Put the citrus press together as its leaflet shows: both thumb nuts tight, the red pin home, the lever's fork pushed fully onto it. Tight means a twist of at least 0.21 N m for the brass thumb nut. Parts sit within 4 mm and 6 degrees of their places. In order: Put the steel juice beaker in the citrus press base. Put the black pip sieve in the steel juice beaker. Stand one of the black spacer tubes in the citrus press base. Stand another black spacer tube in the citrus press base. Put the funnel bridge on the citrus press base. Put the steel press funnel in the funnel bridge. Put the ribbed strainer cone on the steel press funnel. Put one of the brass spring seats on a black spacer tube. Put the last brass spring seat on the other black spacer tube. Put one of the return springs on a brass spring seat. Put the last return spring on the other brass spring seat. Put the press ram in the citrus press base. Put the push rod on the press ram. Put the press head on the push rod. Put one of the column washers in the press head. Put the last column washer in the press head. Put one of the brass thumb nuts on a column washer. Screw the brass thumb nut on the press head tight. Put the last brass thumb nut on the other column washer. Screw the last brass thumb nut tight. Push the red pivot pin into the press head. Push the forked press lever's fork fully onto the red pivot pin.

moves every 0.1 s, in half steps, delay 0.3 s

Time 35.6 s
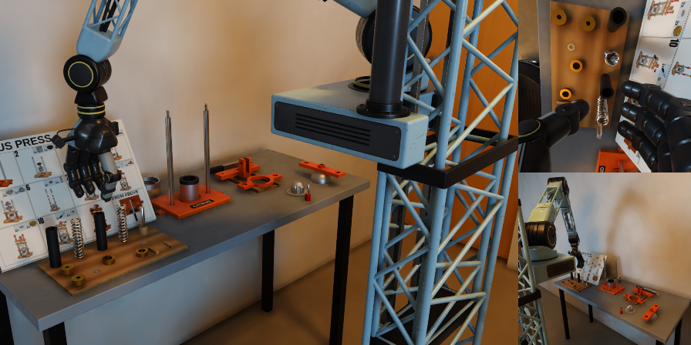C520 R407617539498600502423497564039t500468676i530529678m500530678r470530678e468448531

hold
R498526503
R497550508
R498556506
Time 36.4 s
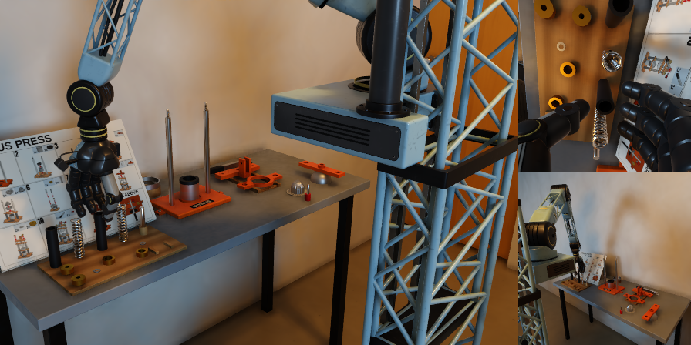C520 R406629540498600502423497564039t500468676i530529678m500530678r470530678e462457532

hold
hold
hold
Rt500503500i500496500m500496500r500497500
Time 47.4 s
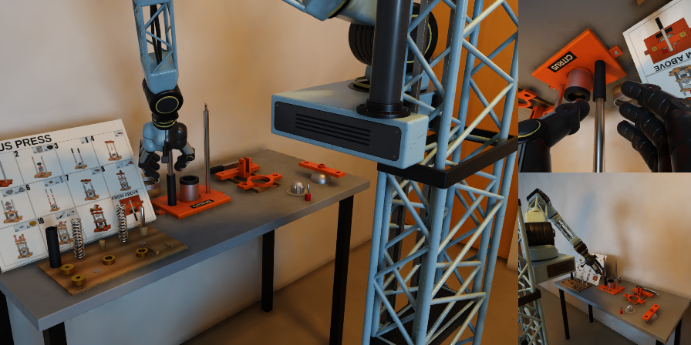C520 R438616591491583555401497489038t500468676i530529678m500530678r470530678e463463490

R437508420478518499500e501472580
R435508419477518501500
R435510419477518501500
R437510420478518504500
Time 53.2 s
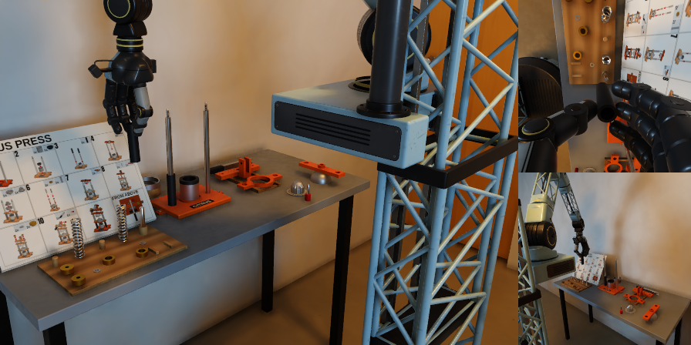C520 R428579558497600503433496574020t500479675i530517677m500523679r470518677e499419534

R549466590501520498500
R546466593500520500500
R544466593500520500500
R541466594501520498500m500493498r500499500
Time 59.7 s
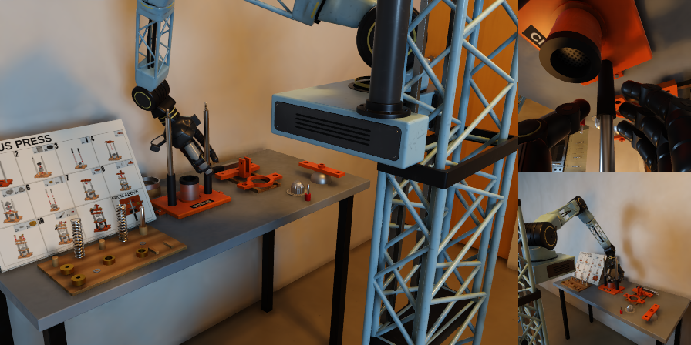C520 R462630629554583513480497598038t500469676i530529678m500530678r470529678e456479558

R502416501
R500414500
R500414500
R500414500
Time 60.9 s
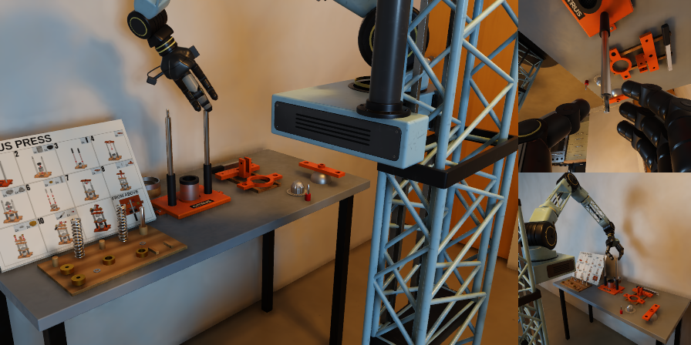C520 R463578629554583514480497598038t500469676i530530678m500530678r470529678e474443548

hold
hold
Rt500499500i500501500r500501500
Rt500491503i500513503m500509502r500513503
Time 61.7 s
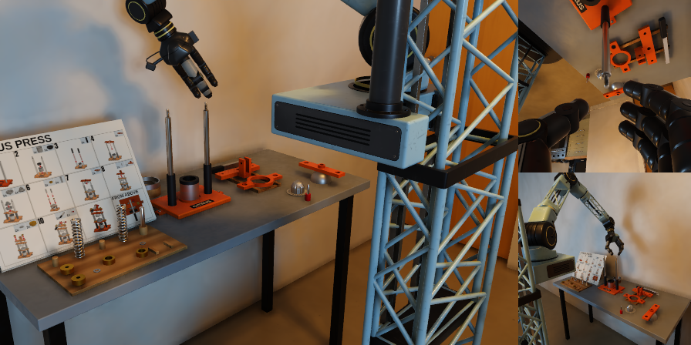C520 R462570628554583514481497598046t500465677i530536680m500534680r470536680e478439546

Ri500528482m500520495r500521488
Rt500489497i500512491r500515489
Rr500511492
R502498501500496500500t500499499m500498500r500509493
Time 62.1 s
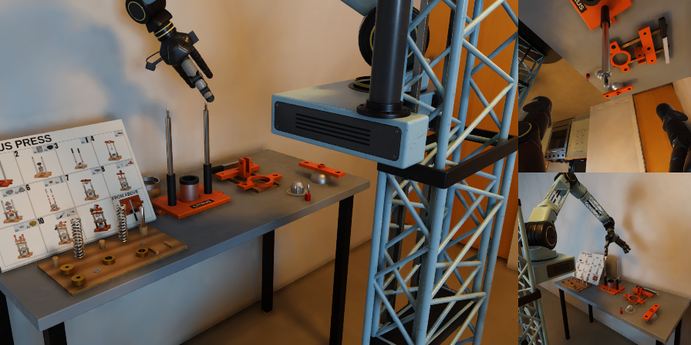C520 R462570628554583514481497598148t500414678i530618663m500585679r470611667e478439546

R511498505498478503500t500505499m500494500
R520498510498460506500t500509500m500491500
R529498514497442508500t500510499m500490500
R535498516496430509500t500510500m500490500
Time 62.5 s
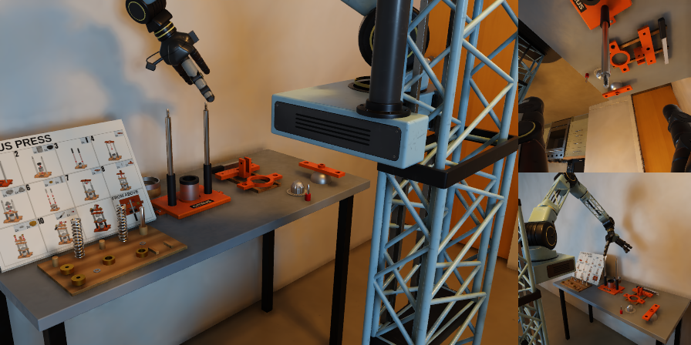C520 R462570629554583515477497597153t500408677i530625657m500589678r470624657e478439546

R537498517495426511500t500509500m500490500
R539496518493426510500t500507500m500489500
R538498520493426507500t500506499m500489499
R535498520493428507500t500506499m500489500
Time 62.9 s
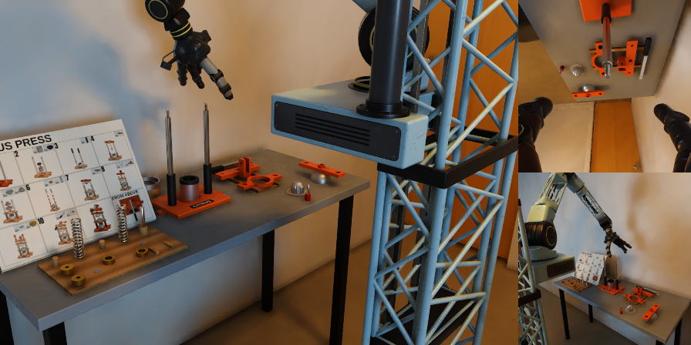C520 R469570632538587533437498578132t500420677i530625657m500576678r470625657e487429544

R531498518494440505500t500507499m500496500
R525498516495452504500t500508499m500495500
R519498514493460503500t500509500e551480532
R518498513493464503500t500499500m500498500
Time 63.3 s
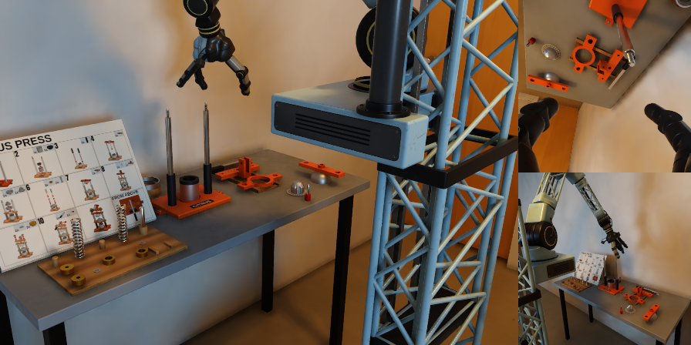C520 R476570637513590541406498535112t500428676i530625657m500563678r470625657e504418547

R519498511494468501500t500501501i500497502m500492501r500498502
R516498509496470499500t500499500i500499500m500499500r500499500
R513500509494472501500t500505500i500501499
R515500511494472501500t500503500i500502499m500501500r500501499
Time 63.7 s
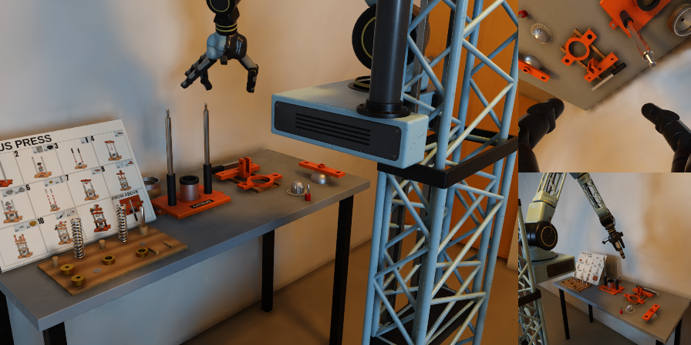C520 R480570639500592539400498505103t500433676i530625657m500560678r470625657e515413553

R516500512496472499500t500505500i500498502m500494500r500502498e542494531
R514500508496472499500t500503500i500500501m500501500r500505496e537496527
R513500507496472499500r500505496e542496531
R516500512496472499500e546498536
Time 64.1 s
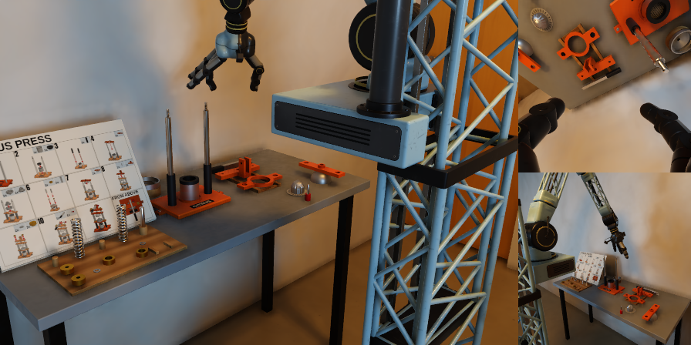C520 R483570641492593535401498483099t500436676i530625657m500558678r470620661e526411561

R516500512496472499500t500501500e547500537
R513500509496472499500r500501499e546502536
R513502509496472499500e543504533
R515502511496472499500
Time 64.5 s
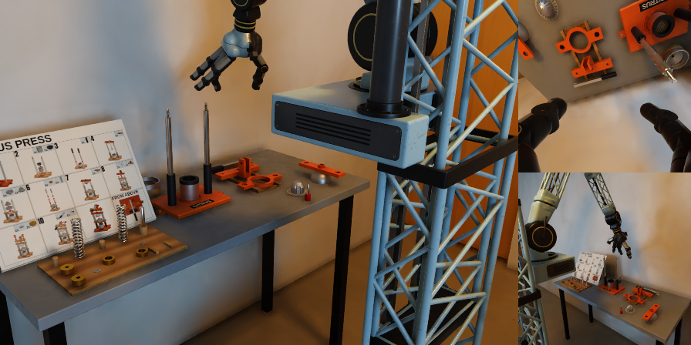C520 R485570643487595530407499463098t500438676i530624657m500558678r470624657e534410567

R513502509496472499500
R513502509497472498500
R513504509497472498500
R513506512497468498500
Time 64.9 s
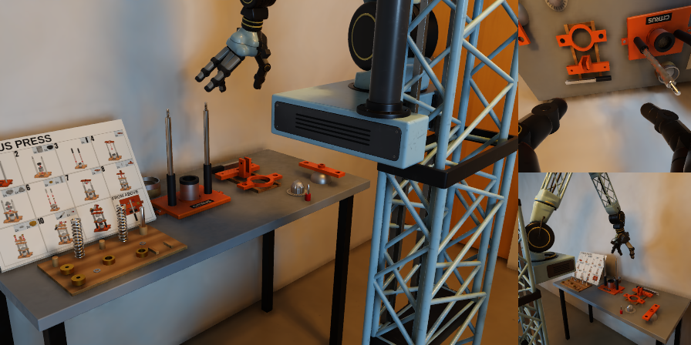C520 R488570645482596524417498444097t500438676i530624658m500559678r470625657e543411574

R518508513495462496500
R519510514496458495500
R520512517495454494500
R526520519494442491500
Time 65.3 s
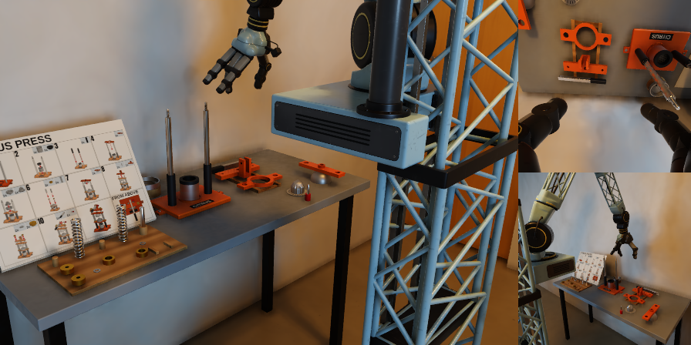C520 R491571647480596517433499426097t500438676i530624658m500559678r470625657e552413581

R530530524496430492500
R531546525497426490500
R531560522498430489500e523556574
R526580519500438490500
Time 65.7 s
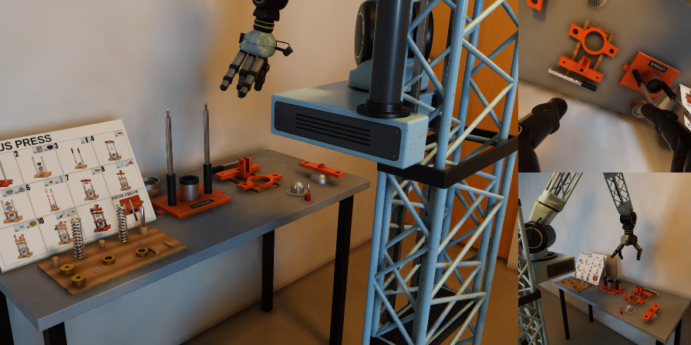C520 R496575650481598505467498406097t500438676i530624658m500559678r470625657e563418593

R520596517501450491500
R513606509502468494500
R505608504501486498500
R500608500503496500500
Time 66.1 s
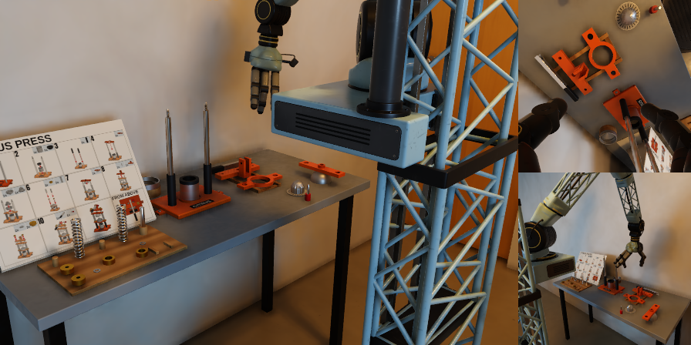C520 R502589655487599496517498401097t500438676i530624658m500559678r470625657e570431609

R500606500
R500606500
R500600500
R500584500
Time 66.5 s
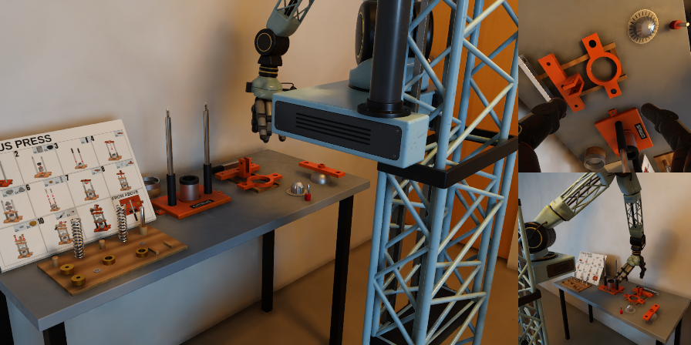C520 R504613656490599495528498404097t500438676i530624658m500559678r470625657e566446623

R500560500
R501530498
hold
hold
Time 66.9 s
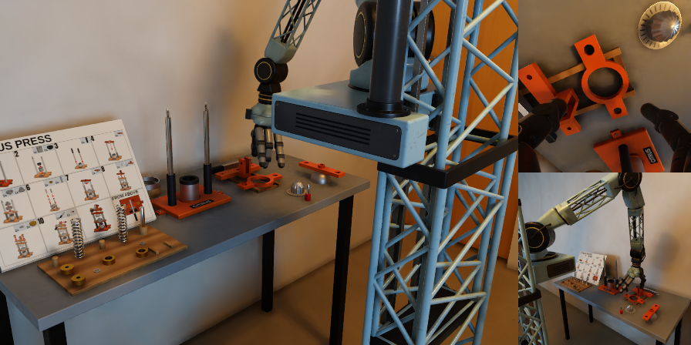C520 R504633656490599495528498404097t500438676i530624658m500559678r470625657e558460632

hold
R501522498
R504544498500502500500
R502558497
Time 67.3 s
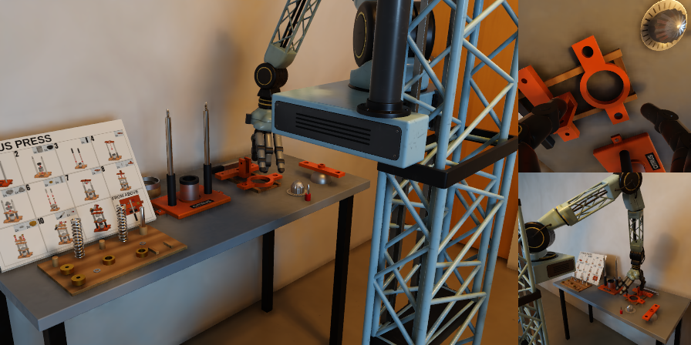C520 R504635656490599495527498404097t500438676i530624658m500559678r470625657e556462633

R500556500
R500546500
R500532500
R500516500
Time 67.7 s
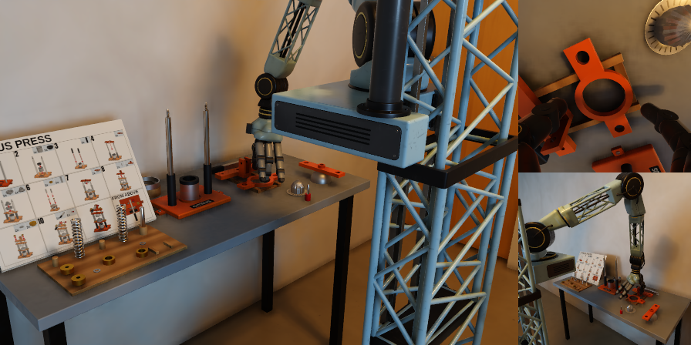C520 R504644655490599495527498404097t500438676i530624658m500559678r470625657e553468636

hold
hold
hold
Rt500503500m500497500
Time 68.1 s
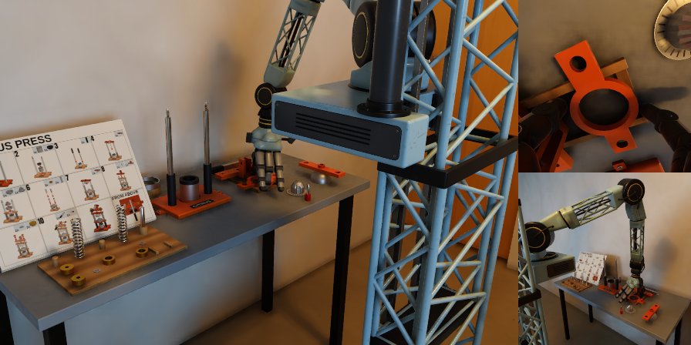C520 R504650655490599495526498404097t500438676i530624658m500559678r470625657e550474638

R500500500t500505500m500495500
hold
Rm500495500
Rt500502500m500495500
hold
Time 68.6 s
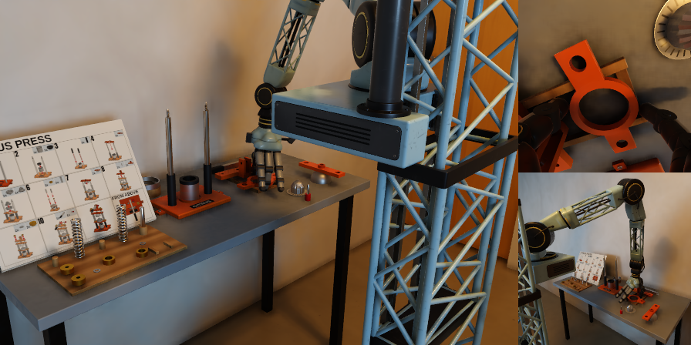C520 R504650655490599495526498404092t500441676i530624658m500556678r470625657e550474638

Rt500503500m500499500
Rt500504500
Rt500502500m500496500r500499501
Rt500505500i500498502m500489499r500496504
Rt500508500i500494505m500483499r500493506
Rt500509499i500490508m500484498r500492507
Rt500511499i500491507m500483498r500490508
Ri500492506m500484498r500492505
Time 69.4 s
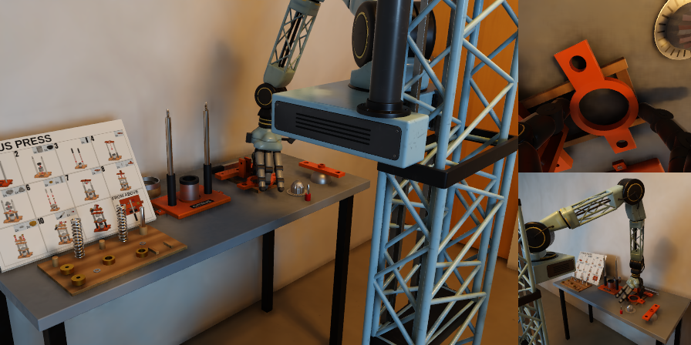C520 R504650655490599495526498404084t500444676i530624658m500551678r470624658e550474638

Rt500509500i500492505m500486499r500494504
Rt500508500i500492505m500487499r500496503
Rt500507500i500492505m500489499r500493504
R500488500t500506500i500492505m500490499r500494504
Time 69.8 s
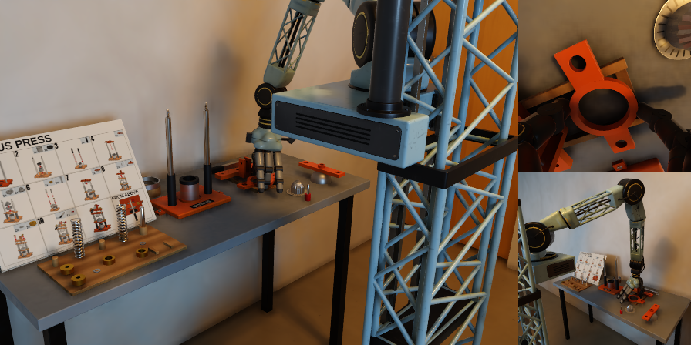C520 R504650655490599495526498404082t500445676i530614666m500550678r470612667e550474638

R500468500i500493504r500497501
R500450500t500507500m500489499r500497501e513460482
R500444500e517456480
R501436498t500508500i500498501m500488499r500495503e525452479
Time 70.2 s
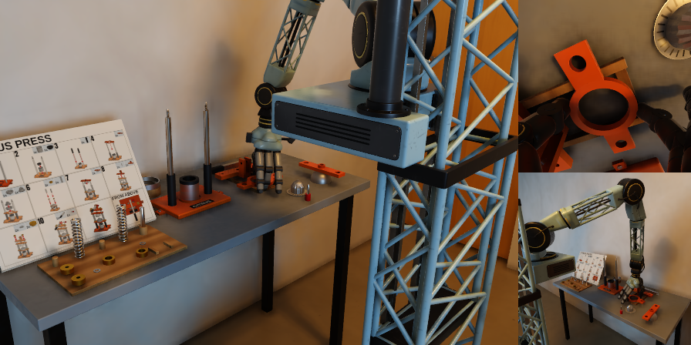C520 R504650655490599495526498404082t500445676i530604672m500550678r470605672e550473638

R500420500i500498501r500494503e532442473
R500406500e539434467
R500396497e544430460
R501392498e547430455
